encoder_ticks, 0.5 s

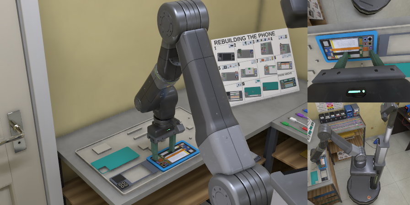R joints -11 47 95 -2 38 -9, 532 20 29, 1 -2 -100, -37 93 -2, 68. Torso joints 503. Base. Camera -556 429 866, 83 -28 -48, -32 -95 1
1924,2580,3127,2026,2482,1942,68,503,0,0,2048

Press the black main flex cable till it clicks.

1925,2592,3125,2031,2474,1934,46,503,0,0,2048
